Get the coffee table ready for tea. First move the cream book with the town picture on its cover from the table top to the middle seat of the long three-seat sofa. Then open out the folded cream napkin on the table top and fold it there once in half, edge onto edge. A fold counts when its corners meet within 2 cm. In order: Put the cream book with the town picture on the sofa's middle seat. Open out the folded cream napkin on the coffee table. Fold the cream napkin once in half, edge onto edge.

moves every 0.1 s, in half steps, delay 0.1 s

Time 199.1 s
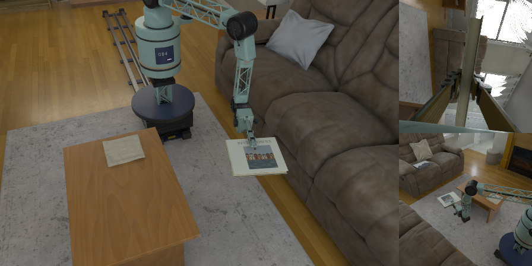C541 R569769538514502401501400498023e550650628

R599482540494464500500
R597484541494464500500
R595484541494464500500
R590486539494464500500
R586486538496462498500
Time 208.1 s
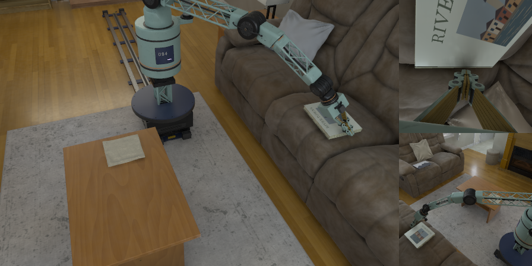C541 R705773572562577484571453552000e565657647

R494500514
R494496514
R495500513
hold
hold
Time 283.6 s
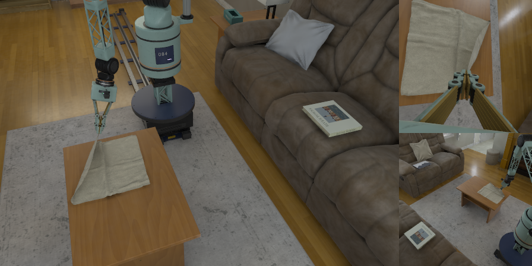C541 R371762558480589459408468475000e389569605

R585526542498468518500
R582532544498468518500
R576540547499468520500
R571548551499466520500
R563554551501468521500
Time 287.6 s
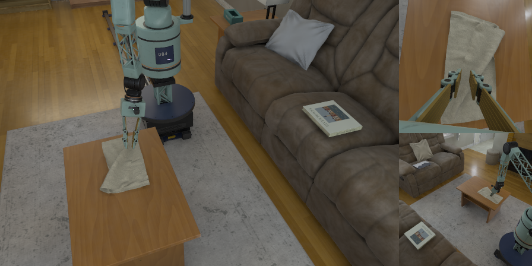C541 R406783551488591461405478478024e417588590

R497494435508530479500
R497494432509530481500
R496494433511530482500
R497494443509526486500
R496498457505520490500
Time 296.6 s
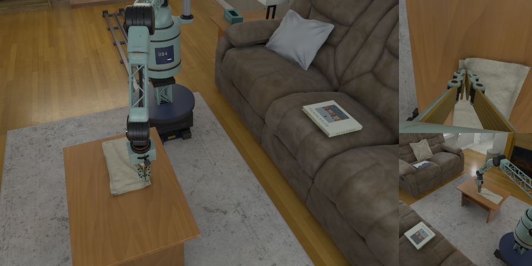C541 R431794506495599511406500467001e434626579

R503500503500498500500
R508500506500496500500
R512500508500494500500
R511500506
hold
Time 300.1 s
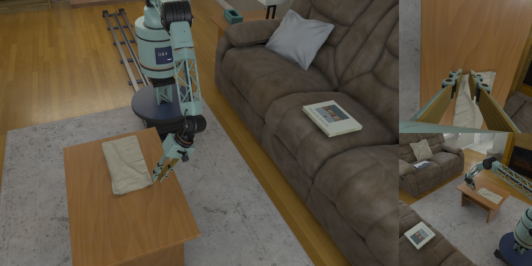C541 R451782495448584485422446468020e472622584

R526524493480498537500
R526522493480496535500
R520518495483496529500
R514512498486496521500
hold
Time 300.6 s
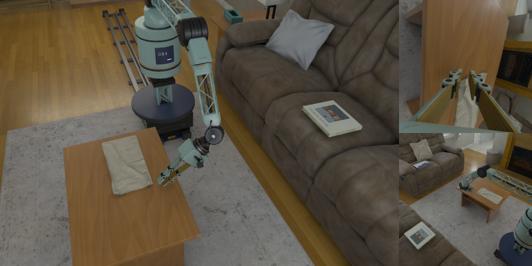C541 R457787494428564473440423476021e489641588

hold
R500500500
hold
R500500500500500500504
R496500501503502497500
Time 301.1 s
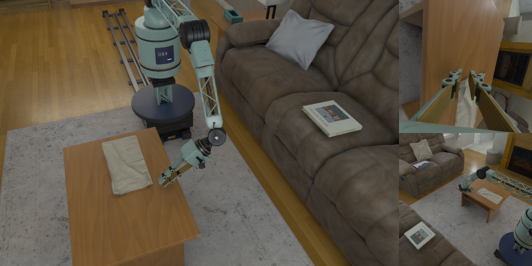C541 R457787494427562471443421478021e491644588

R490500501506502489500
R483498502511504479500
R476496503513504469500
R473494503516506464500
R470496506517506463500
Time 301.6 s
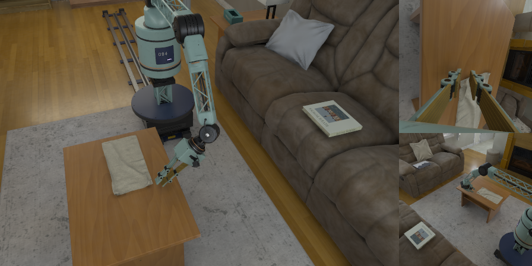C541 R453787494436573477431432474025e485637586

R472498504519506461500
R472500504517506460500
R473498503517506460500
R472500504517506460500
R470502503517506460500
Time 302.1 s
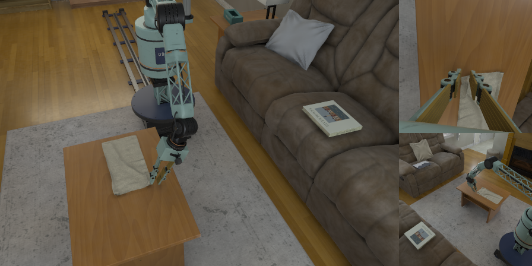C541 R446787496461592491413460470025e466624583

R470504503519506461500
R473506503517506463500
R476506503516506464500
R480506502511504471500
R487504501507502478500
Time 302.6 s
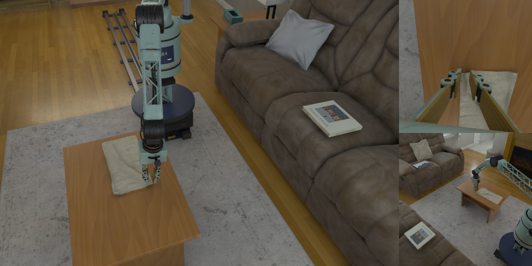C541 R440788497490599506404492472024e444624579

hold
hold
R500500500501500499500
hold
hold
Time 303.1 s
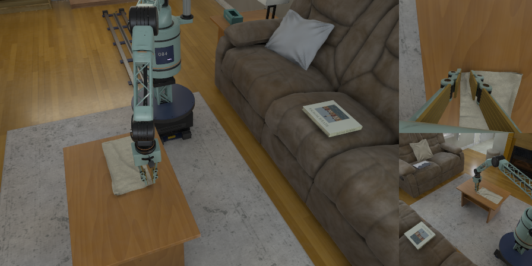C541 R439788497497600508404499472024e438626579

R499510501
R499524501
R499532501
R499530501
R499518501
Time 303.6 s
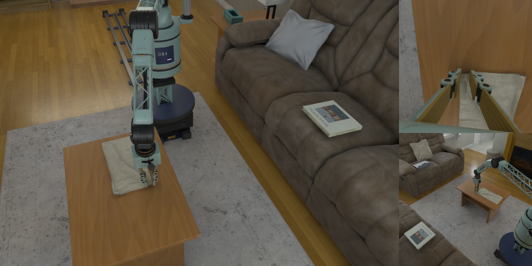C541 R438793497497600509404500472024e438630578

hold
hold
hold
hold
R500500500500500500476
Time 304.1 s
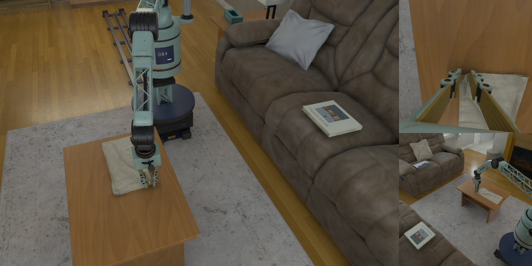C541 R438794497497600509404500472024e437632578

hold
hold
hold
hold
hold
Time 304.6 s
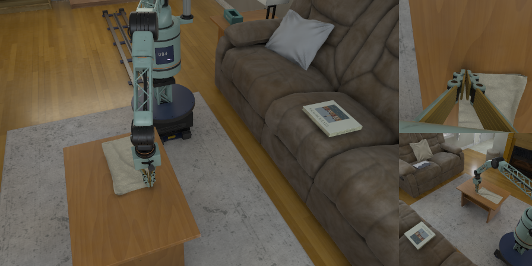C541 R438794497497600509404500472002e437632578

hold
hold
hold
R500502500
R500504500
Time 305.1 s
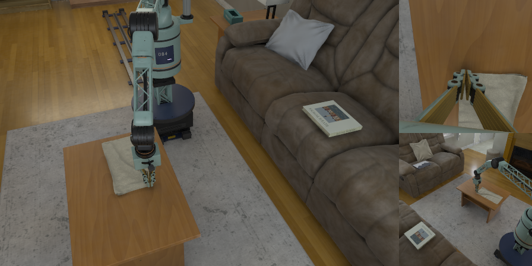C541 R438794497497600509404500472001e437632578

R500504500
R500504500
hold
hold
hold
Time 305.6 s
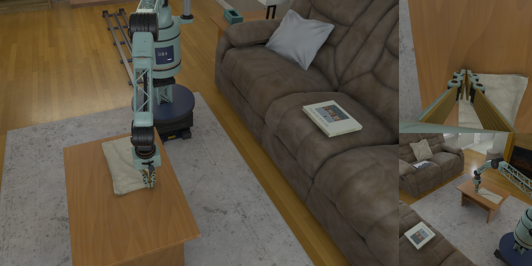C541 R438795497497600509404500472001e437632578

R500490500
R499478499
R499470499
R499474499
R500484500
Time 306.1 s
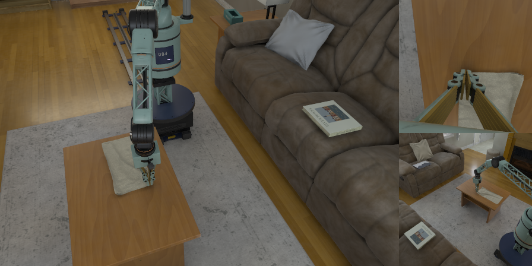C541 R438791497497600508404500472001e437629578

hold
hold
hold
R500486503
R501468504500498500500
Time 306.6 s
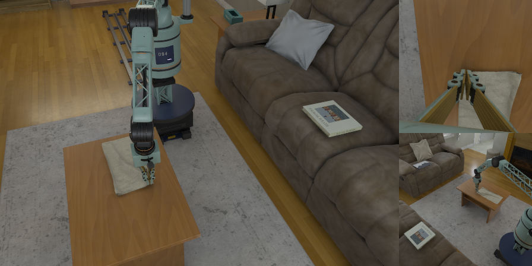C541 R438789497497600509404500472001e437628579

R501446507500496500500
R504442510500496500500
R509468510500496500500
R515504508
R517540506503498500500
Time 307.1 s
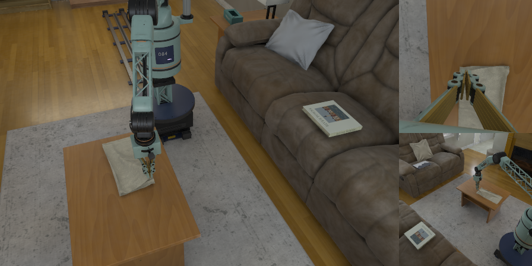C541 R439779499497600507405499469001e438616581

R514550503
R511552500
R507546499
R506536500
R503530500
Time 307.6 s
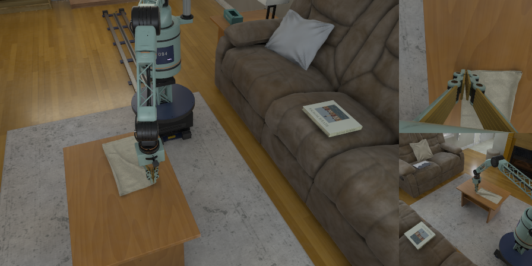C541 R442791500497600509405500469001e440626579

R501516499
R500508500
hold
hold
R500498500500500500521
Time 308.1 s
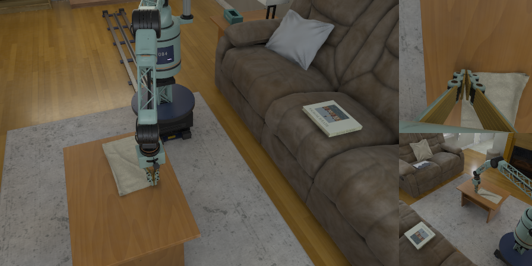C541 R442794500497600508405500469001e440629579

hold
R500496500
R500494500
R500486500
R501476499
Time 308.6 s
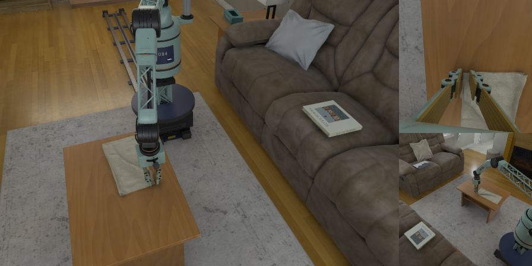C541 R442793500497600508405500469023e440628579

R505460493
R506448483
R511446468
R517456457
R517472460
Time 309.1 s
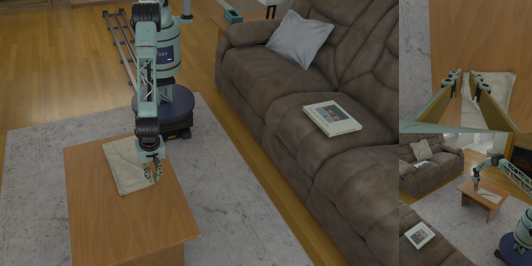C541 R444782495497600508405500469023e441623580

R512484472
R505494485
hold
hold
hold
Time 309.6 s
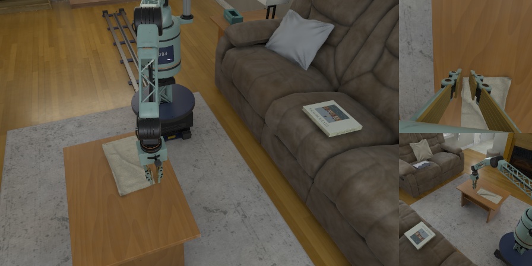C541 R446779490497600509405500469023e443627579

R504500499498500504500
R509500498495500510500
R517502498491498519500
R523502498488496528500
R528504498486496532500
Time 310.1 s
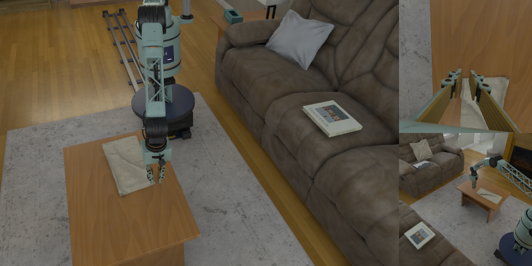C541 R448779490489599504406491468023e447625580

R527504497484496533500
R527506497484496536500
R528508496484496536500
R527510494484496536500
R526510495483496537500
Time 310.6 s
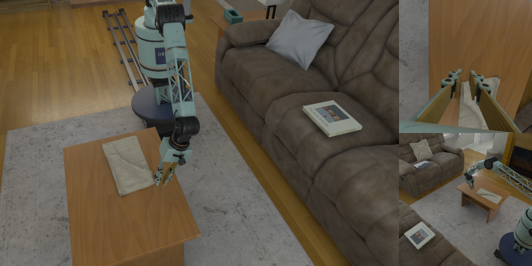C541 R455780488462592492413461468023e466625583

R527510494483496537500
R527514494483496537500
R523516492484496536500
R523516492483496535500
R522516491482496536500
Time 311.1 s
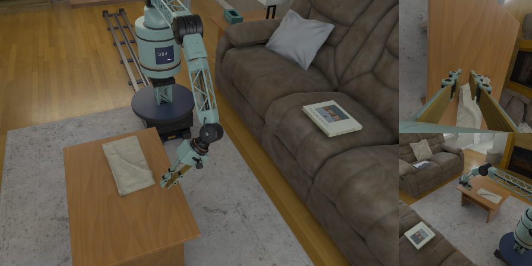C541 R461783487438575480430434473023e484638586

R520518495483496535500
R514516498488496528500
R510510499491496519500
R504504499
hold
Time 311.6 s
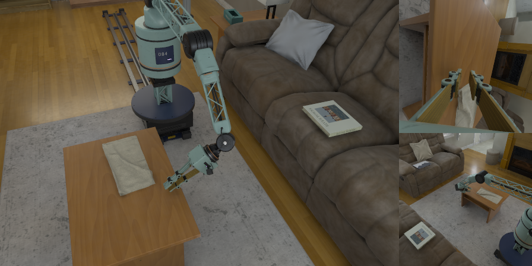C541 R465787486424558471446419479023e495657590

hold
hold
R495496515500500497540
R489490532502500496540
R476478560503500492540
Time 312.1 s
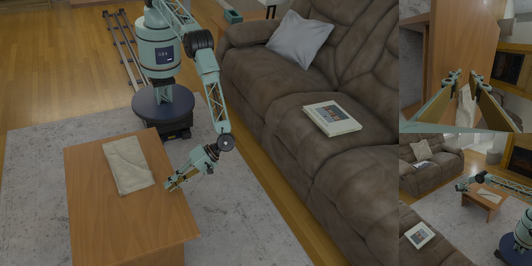C541 R465786488424558470446418479023e496656590

R470476585506500489540
R463468599506502486540
R462472603509504486538
R457472604511506485500
R457476604511506485500
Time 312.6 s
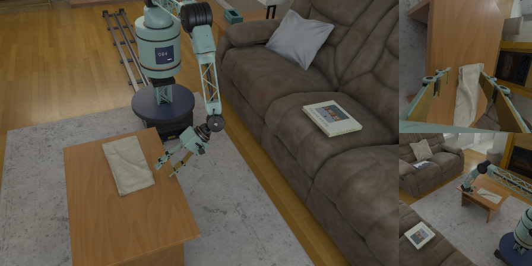C541 R457780510431565470439424476089e493626591

R457476604511506485500
R457480604512506486500
R456480606510506488500
R456484606510504488500
R455488604510504488500
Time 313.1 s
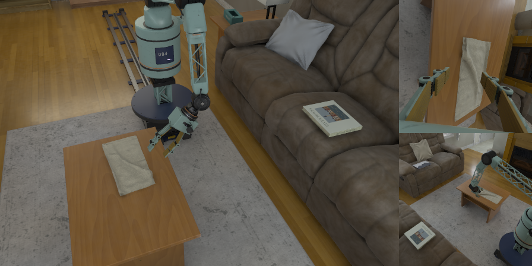C541 R447774537439575473430434473091e486601594

R453490603510506488500
R453490606510506488500
R453492606510504488500
R455496604510504488500
R456498597510504488500
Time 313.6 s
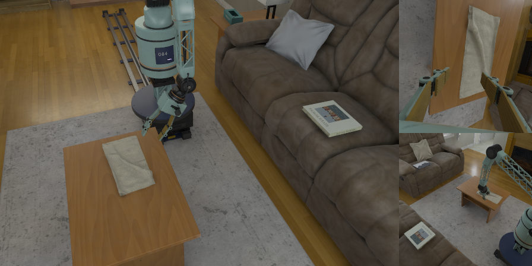C541 R436772563448583477423444470091e476586597

R464498576507504490500
R475500550506502495500
R488500525
hold
R499500501503502500500
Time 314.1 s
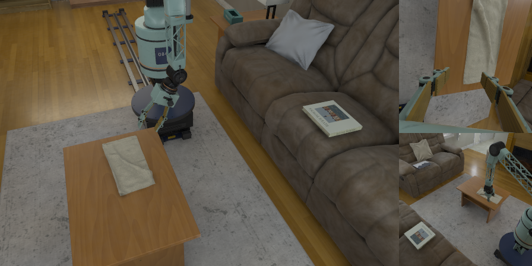C541 R429771578453586480420449469091e468581597

hold
hold
hold
hold
hold
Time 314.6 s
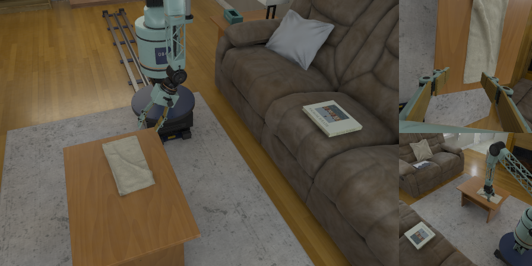C541 R429771578453586482419450469091e468580597

hold
hold
hold
hold
hold
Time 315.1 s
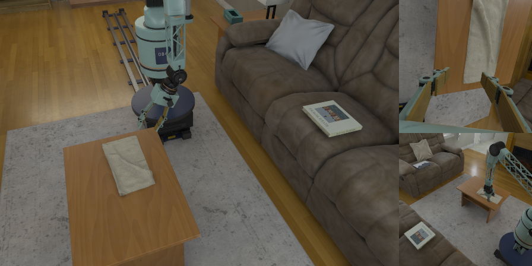C541 R429771578453586482419450469091e468580597

hold
hold
hold
hold
hold
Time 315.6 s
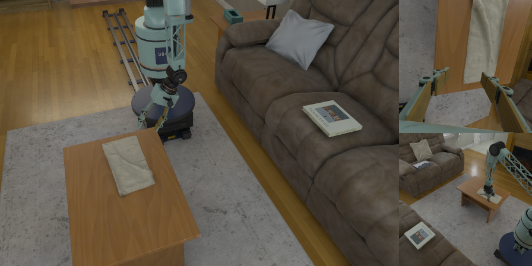C541 R429771578453586482419450469091e468580597

done
